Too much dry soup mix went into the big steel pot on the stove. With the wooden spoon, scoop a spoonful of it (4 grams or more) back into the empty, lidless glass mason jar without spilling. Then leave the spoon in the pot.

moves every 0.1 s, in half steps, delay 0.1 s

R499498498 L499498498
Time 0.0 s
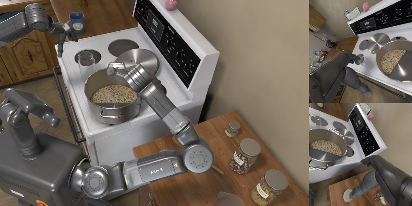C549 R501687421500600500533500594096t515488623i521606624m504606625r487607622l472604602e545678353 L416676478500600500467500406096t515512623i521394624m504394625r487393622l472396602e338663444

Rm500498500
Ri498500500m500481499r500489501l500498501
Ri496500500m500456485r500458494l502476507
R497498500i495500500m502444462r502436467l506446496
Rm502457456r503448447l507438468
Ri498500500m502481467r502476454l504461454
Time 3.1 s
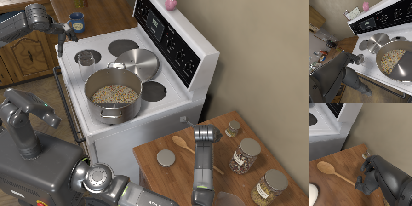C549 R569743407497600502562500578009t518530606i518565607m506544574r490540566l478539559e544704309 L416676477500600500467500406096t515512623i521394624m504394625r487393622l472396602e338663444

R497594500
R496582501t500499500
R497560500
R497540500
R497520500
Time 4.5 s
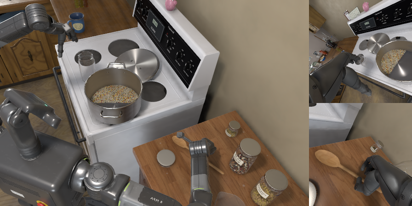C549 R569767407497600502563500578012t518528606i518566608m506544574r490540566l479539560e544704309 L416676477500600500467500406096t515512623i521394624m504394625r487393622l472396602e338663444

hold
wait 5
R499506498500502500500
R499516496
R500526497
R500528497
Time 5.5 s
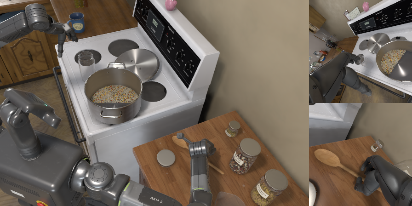C549 R569769406497600502563500577012t518528606i518566608m506544574r490540566l479539560e544704309 L416676477500600500467500406096t515512623i521394624m504394625r487393622l472396602e338663444

R497522500
R498514501
R498506501
hold
hold
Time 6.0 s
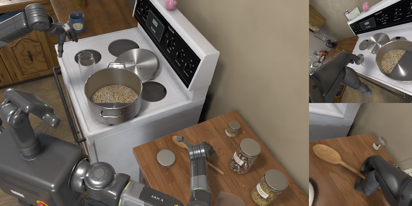C549 R570774406497600502563500577012t518528606i518566608m506544574r490540566l479539560e544704311 L416676477500600500467500406096t515512623i521394624m504394625r487393622l472396602e338663444

R497498500
R497502500
R497506500
R498506501
R498506501
R498506501
R498506501
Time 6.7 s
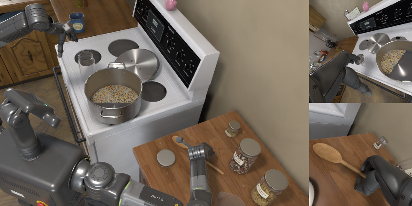C549 R569776406497600502563500578012t518528606i518566608m506544574r490540566l479539560e545704311 L416676477500600500467500406096t515512623i521394624m504394625r487393622l472396602e338663444

R499506498
R497498500
hold
hold
R500498500
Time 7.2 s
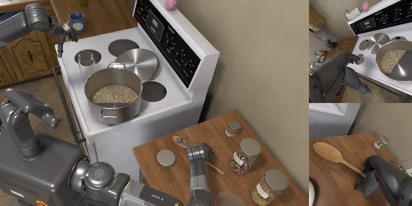C549 R569776406497600502563500578012t518528606i518566607m506544574r490540566l479539560e545705311 L416676477500600500467500406096t515512623i521394624m504394625r487393622l472396602e338663444

hold
hold
R497496500
R497494500i500501501
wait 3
Rt500505500i500494499
hold
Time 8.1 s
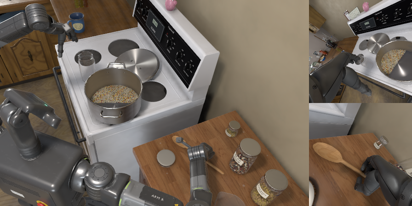C549 R569776406497600502563500577013t518528606i518566608m506544574r490540566l479539560e545704311 L416676477500600500467500406096t515512623i521394624m504394625r487393622l472396602e338663444

hold
Ri501495500
Rt500501500i501495500
Rt500501500
Rt500503500i500495500
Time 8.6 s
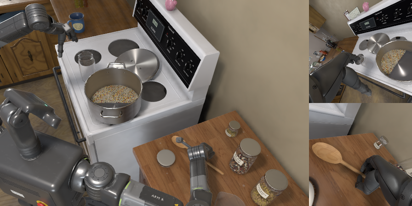C549 R569776406497600502563500577003t518533606i519559608m506544574r490540566l479539560e545704311 L416676477500600500467500406096t515512623i521394624m504394625r487393622l472396602e338663444

Rt500500499i500499499
Rt500503498i500496498m500500498r500500498l500500498
Rt501507496i502494496m500500497r500500497l501500497
Rt501508496i501493496m500500497
Rt501508496i502492496m500500497r500500497l501501497
Rt501508497i501492496m500500497r500500497
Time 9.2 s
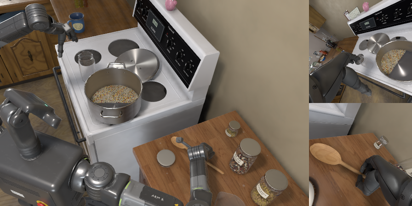C549 R569776406497600502563500577000t518535605i519556607m506544571r490540563l479539557e545704311 L416676477500600500467500406096t515512623i521394624m504394625r487393622l472396602e338663444

Rm500500497l500500498
Rm500500497r500500497l500500498
R500496500m500500497l500500498
R500492500
R498484501m500500497r500501497l500501498
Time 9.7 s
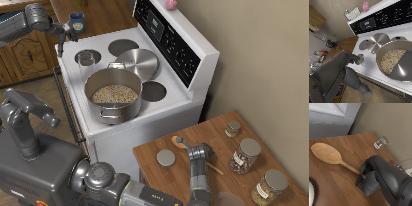C549 R569776406497600502563500578000t518535606i519556608m506544567r490540559l479540554e545704311 L416676477500600500467500406096t515512623i521394624m504394625r487393622l472396602e338663444

R497476500
R497466500
R497454500m500501498r500501499l500501499
R497452500
R498462501
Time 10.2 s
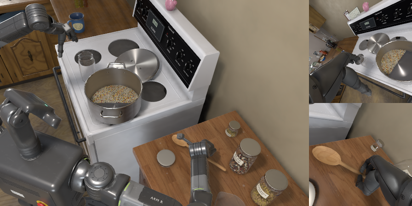C549 R569767406497600502563500577000t518535606i519556608m506544563r490541557l478541552e544704309 L416676477500600500467500406096t515512623i521394624m504394625r487393622l472396602e338663444

R498474501r499501499
hold
hold
hold
hold
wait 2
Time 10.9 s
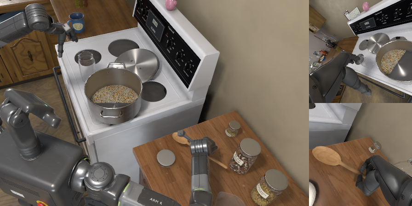C549 R569763406497600502563500577000t518535606i519556608m506545563r490542556l478542551e544704309 L416676477500600500467500406096t515512623i521394624m504394625r487393622l472396602e338663444

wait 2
R497482500500502500500
R494464499500504500500
R492436496500506500500 L496498501
R491412494499506498500 L493498500
R488394494499508498500 L491498501
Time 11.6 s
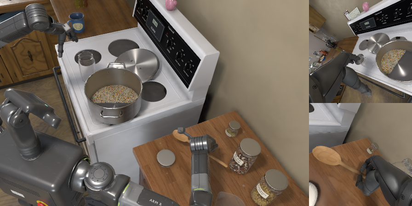C549 R569756406497600502565500576000t518535606i519556608m506545563r490542556l478542551e543704308 L416676478500600500467500406096t515512623i521394624m504394625r487393622l472396602e338663444

R485390496500510500500 L491500501
R475402503500510500500 L491500501
R461416511500512500500 L491500501
R437440526498514501500 L490500503
R418460540498516501500 L488498504
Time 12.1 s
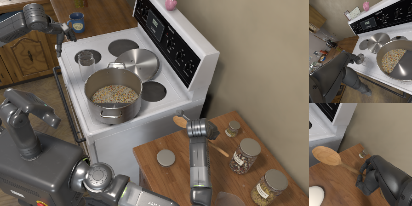C549 R563731406498600503572499569000t518535606i519556608m506545563r490542556l478542551e544703311 L415676478500600500467500406096t515512623i521394624m504394625r487393622l472396602e337664444

R405472547500518500500 L488498504
R402476549500518500500e518478589 L488500504e497500500
R399476549500518500500 L488500501
R399476549498520501500 L487498502
R398486547497520502500 L486498501
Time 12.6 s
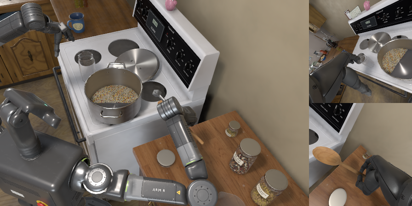C549 R539722417499600503582499557000t518535606i519556608m506545563r490542556l478542551e549698332 L412676478500600500467500406096t515512623i521394624m504394625r487393622l472396602e335664444

R398492547498520504500e486458617 L487498502
R397500545498520504500t500507497i502491494r500501500e476444609 L488500501
R397506543496520505500e462430604 L487498499
R396510541495520506500e450426601 L487498499
R396510541495522506500e439426596 L487498499
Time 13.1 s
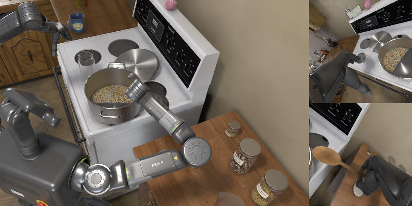C549 R512722430496600501591503541000t518535606i519556608m506545563r490543556l478542551e545685363 L409676479500600500467500406096t515512623i521394624m504394625r487393622l472396602e333665443

R396510541495522506500e426422591 L490498500
R398510540496522505500e416422581 L492498499
R398510540496522505500e404426575 L493498498
R398508540496520505500e393432568 L493498498
R404508538496520505500e399454561
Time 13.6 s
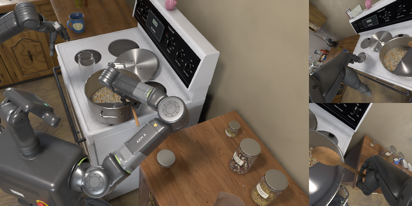C549 R485725441492600497597508521000t517535606i519556608m506545563r490543556l478542551e523665387 L407676480500600500467500406096t515512623i521394624m504394625r487393622l472396602e331666443

R412508535498518507500e414482558 L496496498
R436506524499512506500
R459502515498508504500 L500498497
R484500505
hold
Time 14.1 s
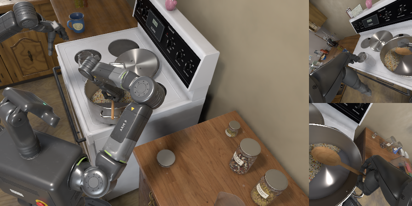C549 R464727450488599496599512507000t517535606i519556608m506545563r490543556l478542551e503660400 L406676480500600500467500406096t515512623i521394624m504394625r487393622l472396602e330666443

R502498496
hold
hold
hold
R502498496 L502496496
R504498495
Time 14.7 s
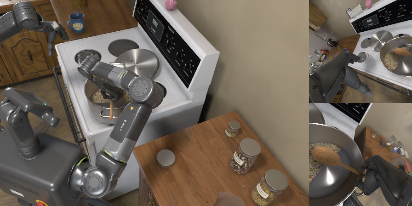C549 R464727450487599496599513506000t517535606i519556608m506545563r490543556l478542551e503660400 L406676480500600500467500406096t515512623i521394624m504394625r487393622l472396602e330666443

hold
hold
hold
R502506503494498499500
R504514509486496498500
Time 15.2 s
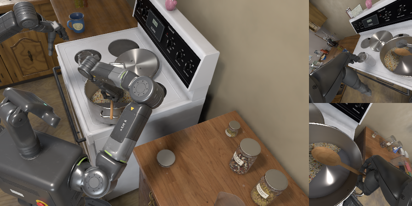C549 R464727450487599496599513506000t517535606i519556608m506545563r490543556l478542551e503660400 L406676480500600500467500406096t515512623i521394624m504394625r487393622l472396602e330666443

R505524516476494498500
R506530522469492495500
R506536525466490495500
R506536525465490496500
R506534522468492496500 L501496494
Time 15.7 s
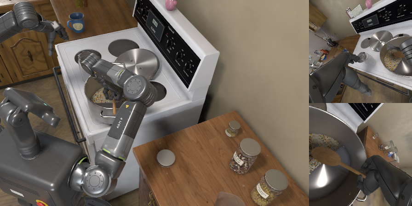C549 R465734454491596472599512510000t517535606i519556608m506545563r490543556l478542551e497667408 L406676480500600500467500406096t515512623i521394624m504394625r487393622l472396602e331666443

R507534520470492497500
R505534514480494497500
R502534506489496498500
R503526500
R503518498
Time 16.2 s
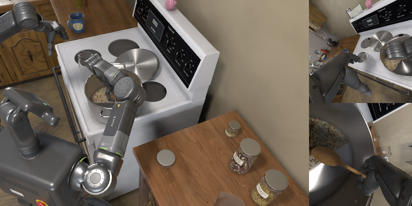C549 R467744458496587450598512513000t517535606i519556608m506545563r490543556l478542551e487679416 L406676480500600500467500406096t515512623i521394624m504394625r487393622l472396602e330666443

hold
hold
hold
R500500497500500500500t501505498i502492495
Rt500502499i500497498
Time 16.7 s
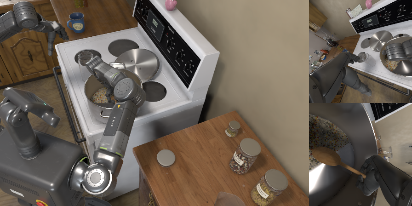C549 R467746458496587450598512513000t517535606i519556607m506545563r490543556l478542551e487680416 L406676479500600500467500406096t515512623i521394624m504394625r487393622l472396602e331666443

Rt500499500i499500500
Ri500501500
Rt500498500i500502500
Rt500497500i500502500
Rt500495501i499505500m500500501
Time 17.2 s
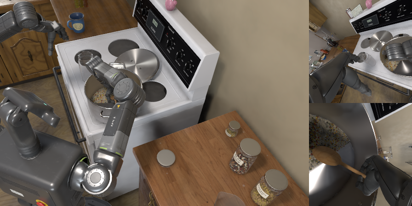C549 R467746458496587450598512513003t518533606i519558608m506545563r490543556l478542551e487680416 L406676480500600500467500406096t515512623i521394624m504394625r487393622l472396602e331666443

Rt499490502i498512500m500499505r500498504l500498504
Rt499493501m500498507r500499504l500499503
Rt500496500i499507500m500498508r500498507l501498506
Rm500500506
Rm500501504r500499505l501499504
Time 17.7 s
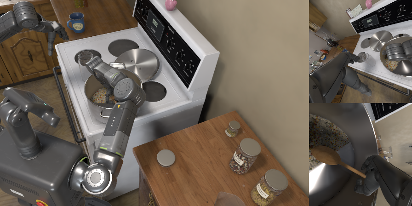C549 R467747458496587450598512513017t517524607i517569608m506543569r490541561l478540555e487680416 L406676479500600500467500406096t515512623i521394624m504394625r487393622l472396602e331666443

Rm500501503r500500502
Rr500500502l500500502
hold
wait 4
R502492499e502510503
R502486503e502512503
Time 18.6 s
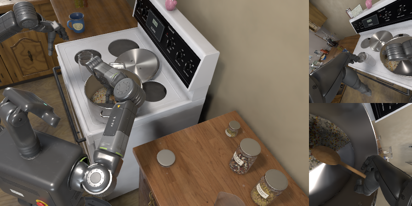C549 R467747458496587450598512513018t517524607i517570608m506544574r490540566l478539560e487680416 L406676479500600500467500406096t515512623i521394624m504394625r487393622l472396602e330666443

R503474510e496502501
R503460510e487486499
R504442502504500499500e493464490
R506424491507498500500e503446480
R509410479510498500500e512430469
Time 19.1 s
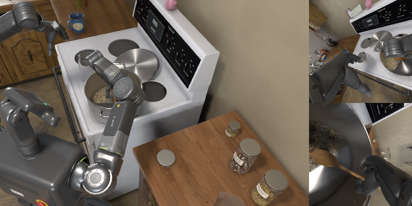C549 R467738461496587451598512513018t517524607i517570608m506544574r490540566l478539560e487678416 L406676480500600500467500406096t515512623i521394624m504394625r487393622l472396602e331666443

R509400471512498499500e513424461
R510398466512498499500e511422455
R510400466513498501500e511426450
R521410467513494501500e522436445
R537424466513490501500e539448442
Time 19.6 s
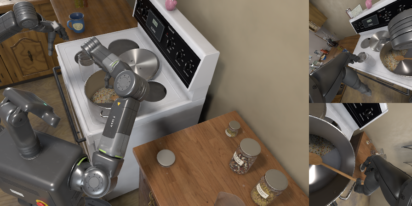C549 R469713454498592461598509516018t517524607i517570608m506544574r490540566l478539560e490658405 L406676479500600500467500406096t515512623i521394624m504394625r487393622l472396602e331666443

R561444461514484502500
R580460457516476505500
R590472454516472505500
R593472454517472503500
R590472457517472503500
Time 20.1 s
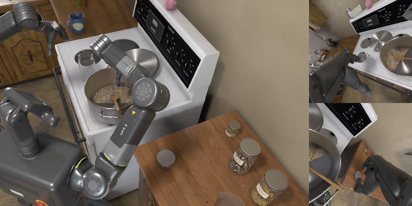C549 R486700445500597474593509535018t517524607i517570608m506544574r490540566l478539560e510649385 L406676479500600500467500406096t515512623i521394624m504394625r487393622l472396602e331666443

R590472457515472504500e583520400
R591474456515472504500e578530396
R593474454518472504500e575544396
R591472456518472504500e569554401
R587474459515474504500e556558410
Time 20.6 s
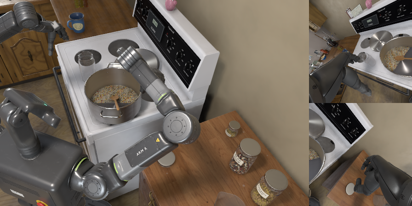C549 R511693434502599490581505559018t517524607i517570608m506544574r490540566l478539560e532656358 L406676479500600500467500406096t515512623i521394624m504394625r487393622l472396602e331666443

R568480468511480502500
R543486478508486501500
R522492489
R505496496502498499500
hold
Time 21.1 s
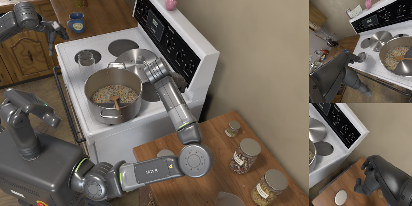C549 R527689427500600500570500571018t517524607i517570608m506544574r490540566l478539560e541667342 L407675479500600500467500406096t515512623i521394624m504394625r487393622l472396602e331666443

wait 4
R497498500
hold
hold
R497498500
Li499500500m500504500
Li498500500m500524497r500516501l500505502
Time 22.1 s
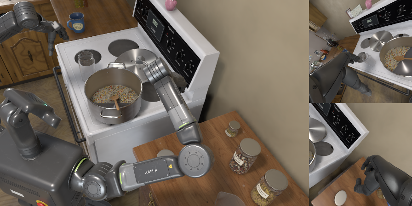C549 R526689428500600500570500571018t517524607i517570608m506544574r490540566l478539560e541667343 L406676479500600500467500406096t515512623i521394624m504394625r487393622l472396602e331666443

Li496500500m501551480r500543492l502529507
Li495500500m502556456r502563465l506558492
Lm502536456r503550448l507559464
Lm501513472r502524456l505535455
Lm501503491l501508466
